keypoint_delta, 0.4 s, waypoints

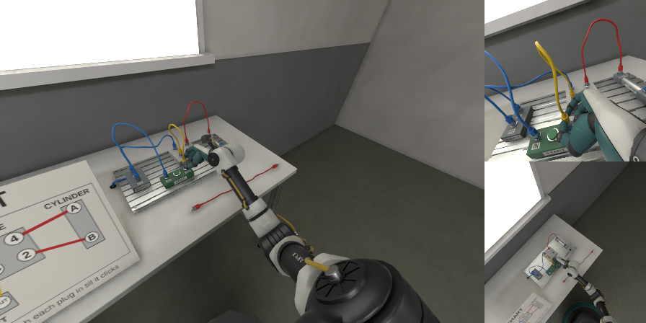R -198 491 544, -77 60 -23, -31 -4 95, 3, tips 19 34 106, 18 60 108, 7 45 63, -10 43 56, -22 41 51. Base. Head -41 36. Camera 565, 5 65 76, 100 -7 0

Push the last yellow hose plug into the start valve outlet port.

R500509499499500505502500496t502525483i506475481m500500500r500499500l500500500 B500500500
